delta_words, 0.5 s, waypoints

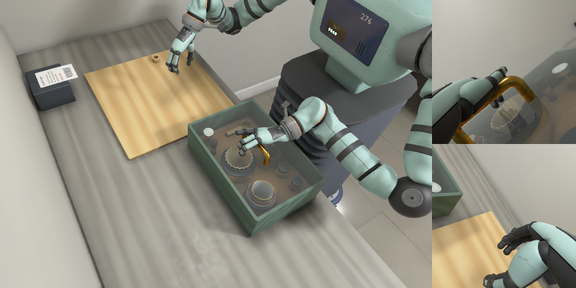R -55 603 753, 0 100 1, -69 0 -72, 41, tips 12 12 105, 20 66 105, 6 66 105. L 138 671 495, -49 86 -12, 73 49 48, 0, tips 54 -80 67, 19 -65 88, 4 -69 93. Base. Camera 1529, 6 79 61, 100 -8 0

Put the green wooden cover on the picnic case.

R right 0t500500500i500500500m500499500 L right 16 up 32 away 3 tipaway 0t499500500i501497500m500498500 B500500500
